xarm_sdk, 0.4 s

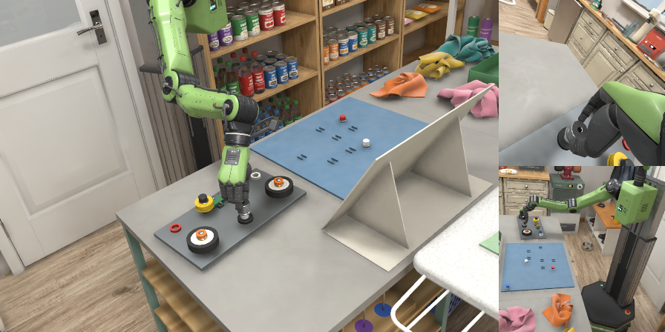R 547 -587 68, 0 0 -100, 22 -98 0, 21, tips 13 21 125, 17 69 126, 7 45 70, -10 41 63. Base. Camera 1098 -1326 760, -48 69 -54, 85 51 -12
arm.set_servo_cartesian([546.6, -586.9, 68.4, 179.9, 0.0, 12.8])
arm.set_gripper_position(183)
arm.move_thumb(13.1, 21.1, 124.6)
arm.move_index(16.6, 69.0, 126.2)
arm.move_middle(7.0, 44.5, 69.6)
arm.move_ring(-9.8, 41.4, 62.9)
base.move(0.0, 0.0, 0.0)

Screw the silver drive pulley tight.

arm.set_servo_cartesian([546.6, -586.9, 68.6, 179.9, 0.0, 12.7])
arm.set_gripper_position(46)
arm.move_thumb(-1.2, 33.0, 123.8)
arm.move_index(30.4, 57.6, 124.9)
arm.move_middle(7.0, 44.5, 68.8)
arm.move_ring(-9.8, 41.4, 63.0)
